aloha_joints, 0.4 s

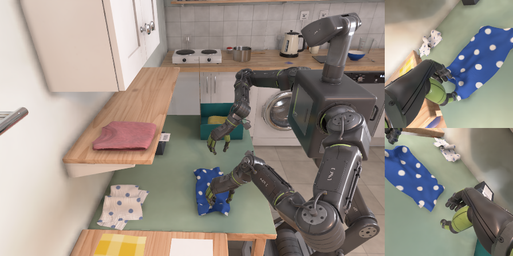R joints 71 50 -96 132 31 -70 74, 394 -119 904, 1 0 -100, 95 31 0, 35, tips 15 22 124, 21 71 126, 4 72 125, -12 72 121, -27 74 109. L joints 59 58 -87 129 29 -66 68, 402 169 882, 0 0 -100, -97 24 1, 37, tips 15 -21 124, 21 -73 125, 4 -73 125, -12 -73 121, -28 -75 109. Torso joints 459. Base. Camera 463 883 1625, 5 -86 -51, -100 -4 -3
[1.037, 1.015, -1.514, 2.258, 0.503, -1.151, 1.193, 0.39, 0.015, -0.021, 0.124, 0.021, -0.073, 0.125, 0.004, -0.073, 0.125, -0.012, -0.073, 0.121, -0.028, -0.075, 0.109, 1.231, 0.880, -1.672, 2.297, 0.537, -1.219, 1.288, 0.37, 0.015, 0.022, 0.124, 0.021, 0.071, 0.126, 0.004, 0.072, 0.125, -0.012, 0.072, 0.121, -0.027, 0.074, 0.109, 0.459, 0.000, 0.000, 0.000]

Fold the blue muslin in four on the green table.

[0.976, 0.992, -1.517, 2.283, 0.397, -1.295, 1.401, 0.39, 0.015, -0.020, 0.124, 0.021, -0.073, 0.126, 0.004, -0.073, 0.125, -0.012, -0.073, 0.121, -0.028, -0.075, 0.109, 1.226, 0.832, -1.720, 2.167, 0.573, -0.977, 1.044, 0.37, 0.015, 0.022, 0.124, 0.021, 0.072, 0.125, 0.004, 0.072, 0.126, -0.012, 0.073, 0.121, -0.027, 0.074, 0.109, 0.460, 0.000, 0.000, 0.000]
